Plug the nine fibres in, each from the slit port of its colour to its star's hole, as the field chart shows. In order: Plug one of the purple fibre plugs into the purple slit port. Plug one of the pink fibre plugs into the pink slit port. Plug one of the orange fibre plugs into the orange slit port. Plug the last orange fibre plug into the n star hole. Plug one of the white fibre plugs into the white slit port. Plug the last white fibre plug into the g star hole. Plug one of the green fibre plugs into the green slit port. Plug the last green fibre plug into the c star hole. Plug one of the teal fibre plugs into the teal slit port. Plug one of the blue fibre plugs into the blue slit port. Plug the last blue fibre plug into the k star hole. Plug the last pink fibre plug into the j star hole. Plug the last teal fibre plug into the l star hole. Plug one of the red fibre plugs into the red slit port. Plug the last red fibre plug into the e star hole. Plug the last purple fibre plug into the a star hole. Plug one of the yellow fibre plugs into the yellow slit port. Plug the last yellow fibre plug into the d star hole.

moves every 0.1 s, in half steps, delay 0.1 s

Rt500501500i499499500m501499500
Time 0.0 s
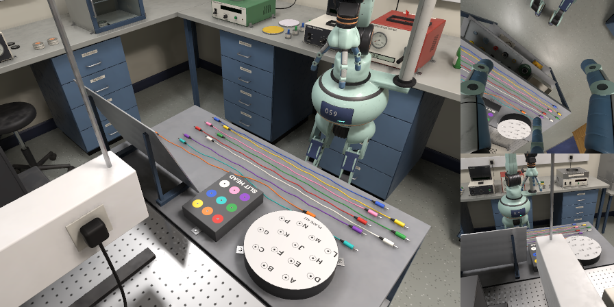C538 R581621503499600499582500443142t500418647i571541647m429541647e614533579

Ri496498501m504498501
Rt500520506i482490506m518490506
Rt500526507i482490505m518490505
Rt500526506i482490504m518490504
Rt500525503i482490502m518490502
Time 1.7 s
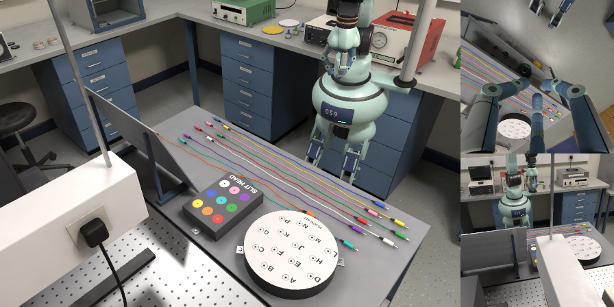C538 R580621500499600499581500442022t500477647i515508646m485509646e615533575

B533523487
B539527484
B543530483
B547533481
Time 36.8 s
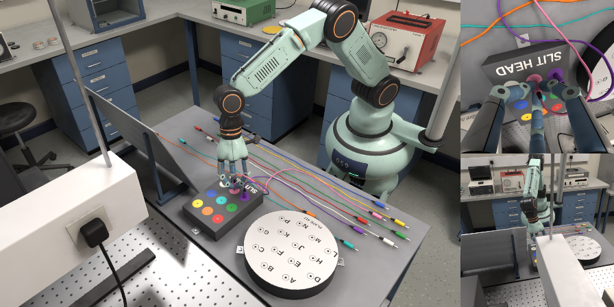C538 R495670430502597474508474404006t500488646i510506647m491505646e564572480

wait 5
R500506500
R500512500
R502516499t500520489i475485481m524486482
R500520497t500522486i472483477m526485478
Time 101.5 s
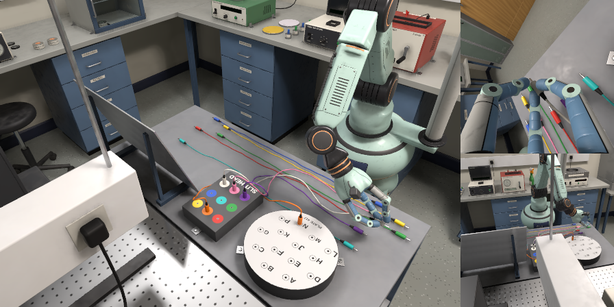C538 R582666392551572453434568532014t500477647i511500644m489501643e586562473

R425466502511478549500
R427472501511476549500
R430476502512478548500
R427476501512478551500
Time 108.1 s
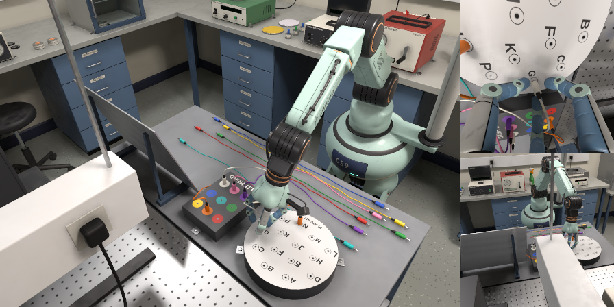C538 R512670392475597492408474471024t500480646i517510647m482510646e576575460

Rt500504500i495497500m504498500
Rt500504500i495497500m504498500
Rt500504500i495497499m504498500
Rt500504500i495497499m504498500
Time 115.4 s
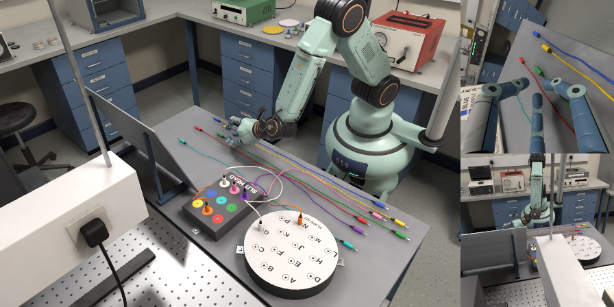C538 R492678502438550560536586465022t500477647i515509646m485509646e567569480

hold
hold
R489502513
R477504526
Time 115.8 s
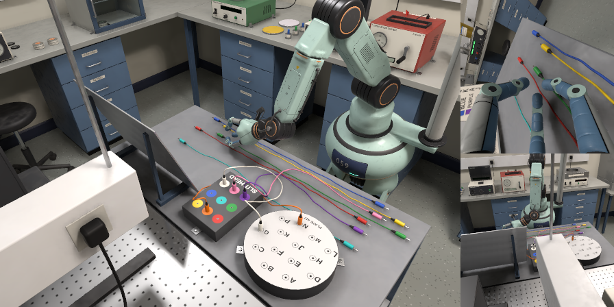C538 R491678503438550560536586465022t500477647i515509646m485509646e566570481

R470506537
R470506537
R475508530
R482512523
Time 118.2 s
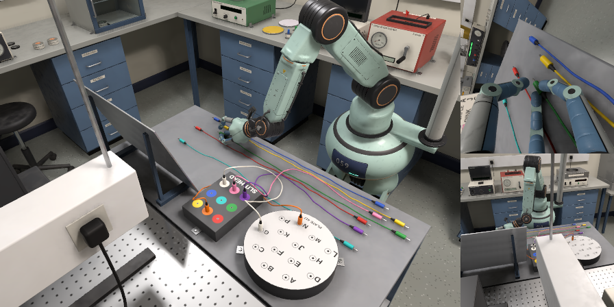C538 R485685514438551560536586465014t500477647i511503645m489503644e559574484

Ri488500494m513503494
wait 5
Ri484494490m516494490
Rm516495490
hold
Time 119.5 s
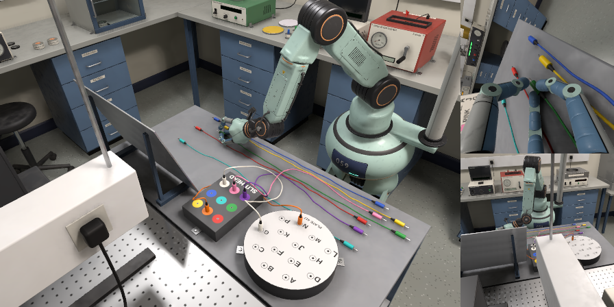C538 R485685514438550560536586465014t500477647i511500643m489501643e558575484

hold
hold
R505484496
R509466491
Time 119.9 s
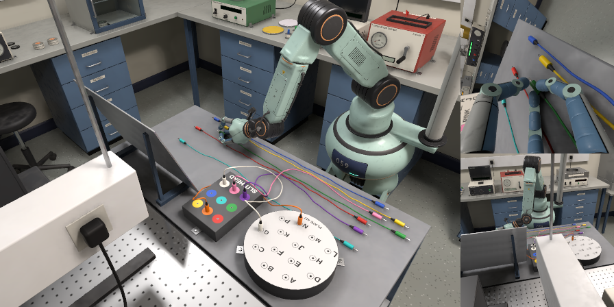C538 R485685514438550560536586465014t500477647i511500643m489500643e559574484

R513446481492502496500
R514434468483504490500
R513430443472508481500
R511430416461512474500
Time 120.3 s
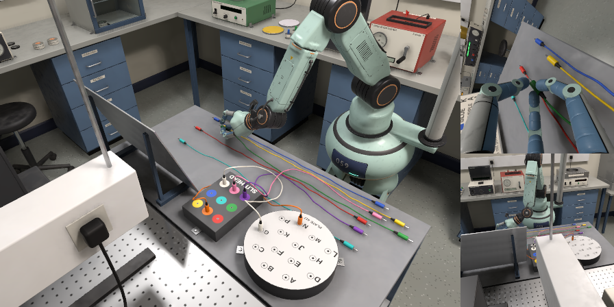C538 R488673509442558557540581457014t500477647i511500643m489500643e572563488

R503440394455512471500
R498454388452510471500
R496466392452510471500
R495470395452510471500
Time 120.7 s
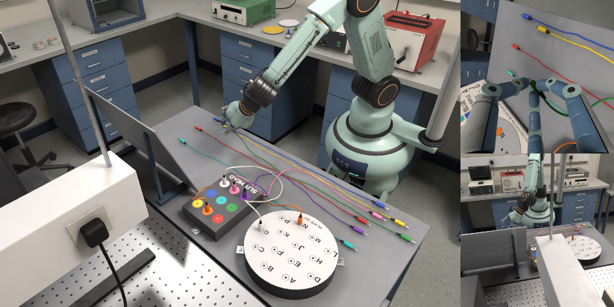C538 R490662486460584537549554431014t500477647i511500643m489500643e579559489

R495474395451512469500
R497474396449512467500
R496476399451510469500
R495474397451510469500
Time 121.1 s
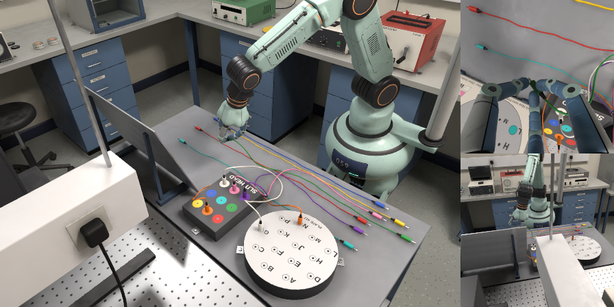C538 R490656463482598507550515415014t500477647i511500643m489500643e574562488

R497476396451512469500
R497478394451512469500
R499486390451512469500
R501496388452510471500
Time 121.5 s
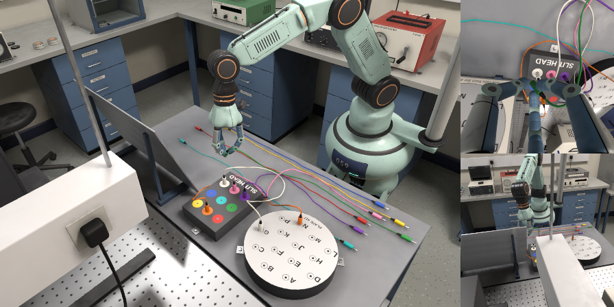C538 R490651439503596473542474413014t500477647i511500643m489500643e565568486

R502520397456510473500
R504544413461510477500
R507558441473506483500
R508556467486504491500
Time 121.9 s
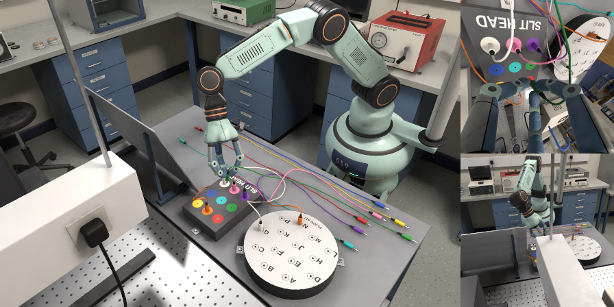C538 R491655418516583446529444423014t500477647i511500643m489500643e557577482

R506548481
R505536489
R503522493
hold
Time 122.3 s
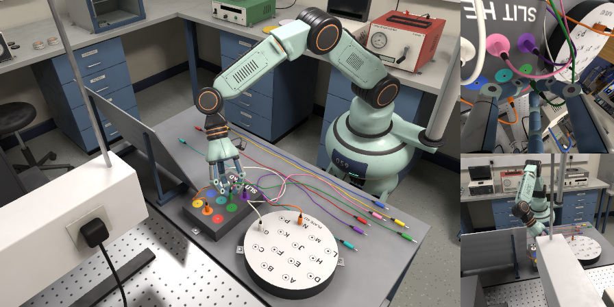C538 R492664414518580443527440425014t500477647i511500643m489500643e555580480

hold
hold
hold
hold
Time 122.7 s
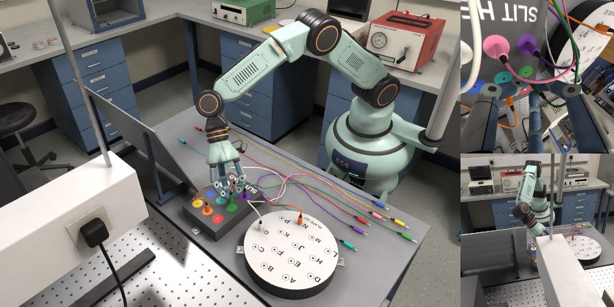C538 R492665414518580443527440425014t500477647i511500643m489500643e555580480

hold
R501508504499500498500
R501516509499500496500
R502516506
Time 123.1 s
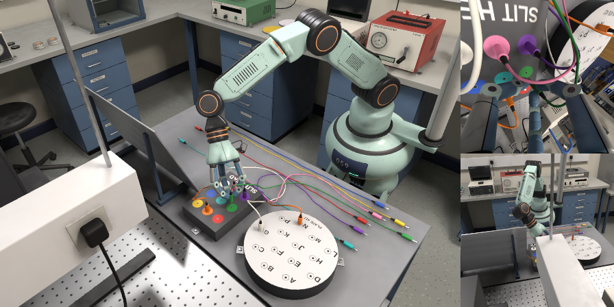C538 R493666414519580442526439425014t500477647i511500643m489500643e554581480

R500510500
R499506496
R498504494
R498504494
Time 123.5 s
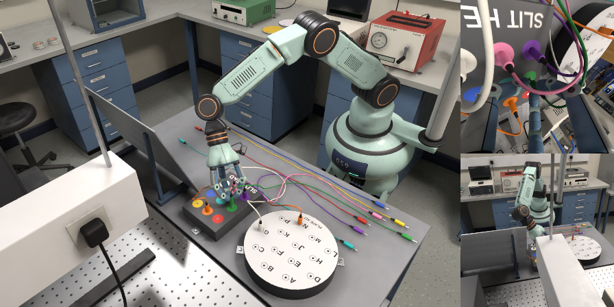C538 R492668414520579442525439425014t500477647i511500643m489500643e553582480

R499506496
R500508500
R500510503
R500512503
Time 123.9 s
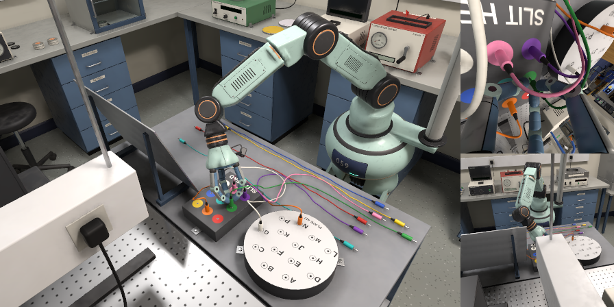C538 R492669414520579442526439425014t500477647i511500643m489500643e553583480

R500512503
R501510502
hold
hold
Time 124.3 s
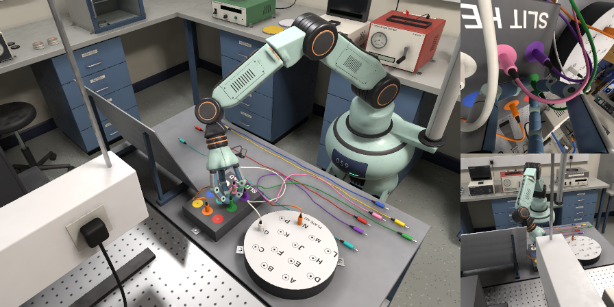C538 R492670414519579442525439425014t500477647i510501643m489500643e552583480

Ri503503499m498502499
Ri507504499m493504499
Ri507504499m493504499
Ri507504499m493504499
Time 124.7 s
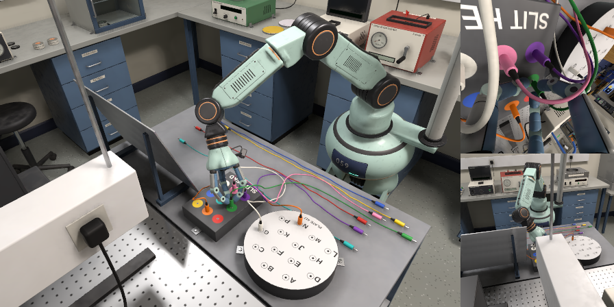C538 R492671414519579442525439425018t500478646i514503642m486503642e552583480

Ri509505499m492505499
Ri507504500m493504500
Ri504502501m496502501
Rt500498501
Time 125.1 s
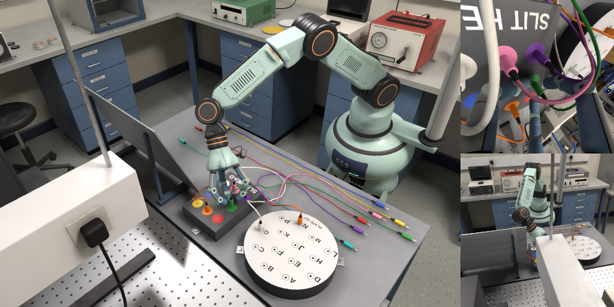C538 R492671414519579442525439425030t500478646i523508641m477507641e552583480

hold
Rt500497501
Rt500496501
hold
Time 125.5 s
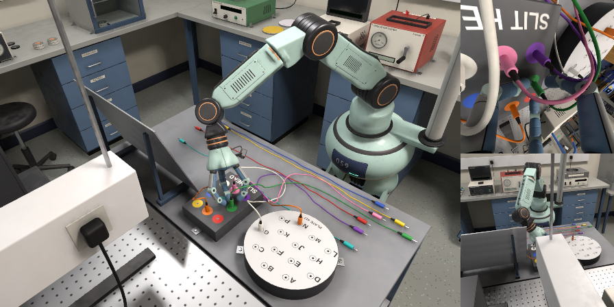C538 R492671414519579442526439425031t500478646i523508642m477508642e552583480

R499502498503500500500t500499500i500505504m500506504
R502500496522500506500
R503496490539500514500m500505504
R503492488547498518500t500499501i497500501m502500502
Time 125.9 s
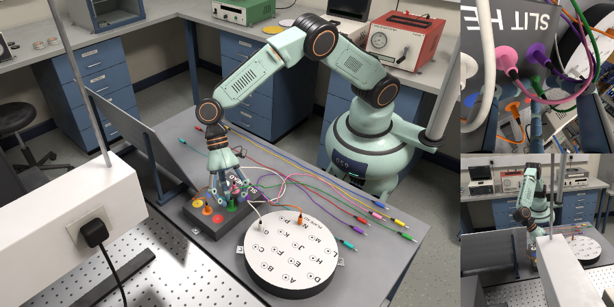C538 R493671414517586451527448419035t500478646i523513646m476513645e555582477

R503492488547500518500m503499501
R500494493530500511500i499500500m502499500
R498498497511500505500t500505499i496497499m505497498
Rt500501500i498499500m502499500
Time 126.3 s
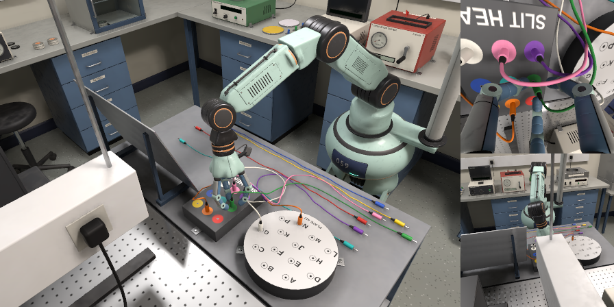C538 R493670413508596475531474409032t500477647i521512646m479512647e558582471

Rt500503499i496498499m504497499
Rt500498501i500500501m500500501
Rt500498500
hold
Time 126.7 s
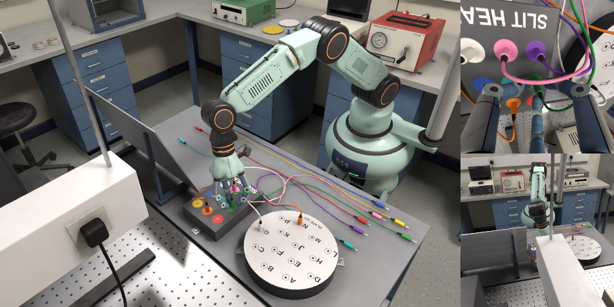C538 R493670413508597475531474409027t500479647i519511646m482511646e558582471

hold
Rt500501500i499499500m501499500
Rt500505500i495497500m505497500
R502498499
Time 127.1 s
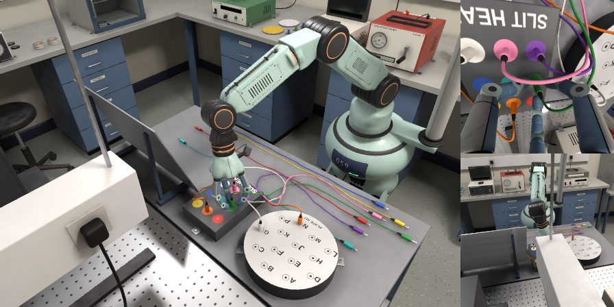C538 R493670413508597475531474409027t500478646i519511647m481511647e558582471

Rt500505500i495497500m505497500
Rt500505500i495497500m505497500
Rt500505500i495497500m505497500
Rt500505500i495497500m505497500
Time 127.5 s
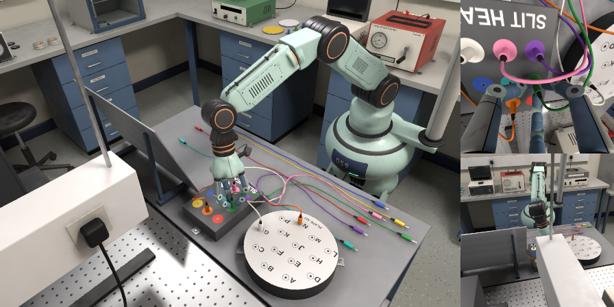C538 R493670413508597475531474409014t500485646i513507647m487507647e558582471

Rt500505500i495497499m505497499
Rt500506498i491495496m508495496
Rt500516491i478488486m521488486
Rt500526483i468482473m532482473
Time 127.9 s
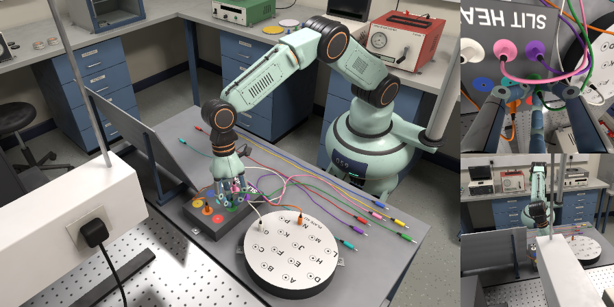C538 R493670413508597475531474409008t500488647i511506648m490506647e558582471

Rt500527482i466481470m534481470
hold
Ri467481471
Rm533481471
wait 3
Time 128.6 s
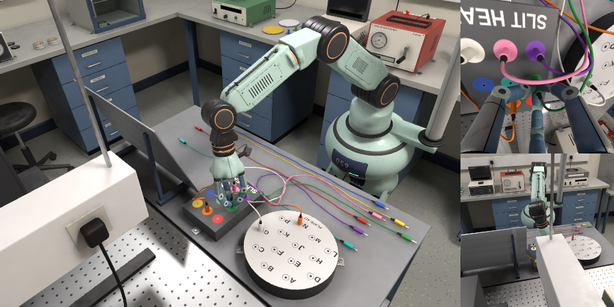C538 R493670413508597476531474409005t500489646i509505647m490505647e558582471

hold
R500504500
R500510500
R502516499
R502520499
R502522499
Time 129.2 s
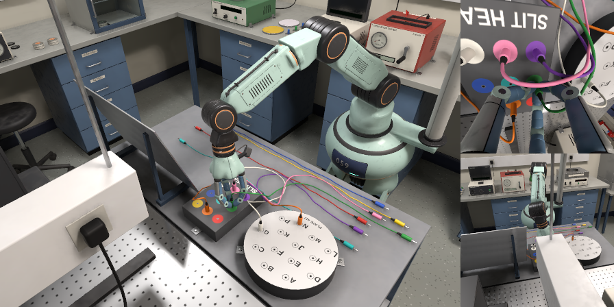C538 R493671413508597475531474409005t500490645i509506647m491506647e558582471

R502524499
R500522497
hold
R500514497
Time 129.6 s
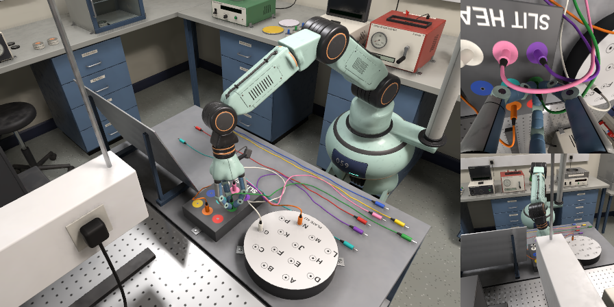C538 R493672413507597475531474409005t500490645i509506647m491506647e557583471

R500510497
R502508499
hold
hold
Rt500506495i486492490m515491490
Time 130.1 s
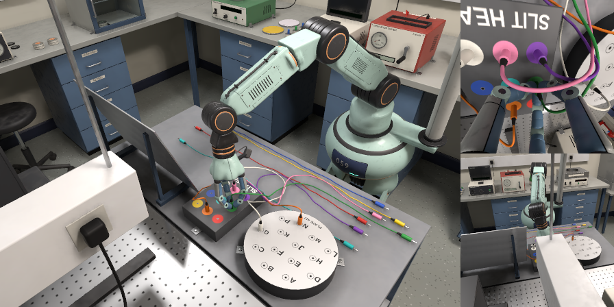C538 R493672413508597475531474409005t500490645i509506647m491506647e557583471

Rt500491498i507504500m493504500
hold
Rt500491497i507505499m493505499
R500502500t500490500i505504500m494504500
